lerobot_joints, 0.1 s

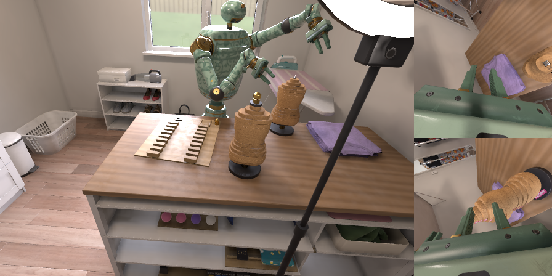R joints 49 12 -51 132 41 -141 17, 497 -79 1100, 91 -4 -42, -41 11 -91, 39. L joints 124 8 -97 52 115 -73 148, 696 19 1286, 66 -27 -70, -71 7 -70, 29. Torso joints 332. Base. Camera 1149 -1145 1443, -62 57 -53, 66 75 5
{"right_j1.pos": 48.7, "right_j2.pos": 11.7, "right_j3.pos": -50.8, "right_j4.pos": 132.0, "right_j5.pos": 41.1, "right_j6.pos": -140.6, "right_j7.pos": 17.4, "right_grip.pos": 36, "left_j1.pos": 124.3, "left_j2.pos": 7.7, "left_j3.pos": -97.2, "left_j4.pos": 52.1, "left_j5.pos": 114.9, "left_j6.pos": -72.6, "left_j7.pos": 147.6, "left_grip.pos": 26, "t1.pos": 331.9, "forward.pos": 0.0, "left.pos": 0.0, "turn_left.pos": 0.0}

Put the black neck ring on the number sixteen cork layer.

{"right_j1.pos": 43.2, "right_j2.pos": 16.6, "right_j3.pos": -40.9, "right_j4.pos": 138.3, "right_j5.pos": 53.9, "right_j6.pos": -139.4, "right_j7.pos": 13.8, "right_grip.pos": 37, "left_j1.pos": 124.2, "left_j2.pos": 7.6, "left_j3.pos": -97.2, "left_j4.pos": 52.0, "left_j5.pos": 114.9, "left_j6.pos": -72.6, "left_j7.pos": 147.6, "left_grip.pos": 26, "t1.pos": 332.5, "forward.pos": 0.1, "left.pos": 0.1, "turn_left.pos": 0.0}
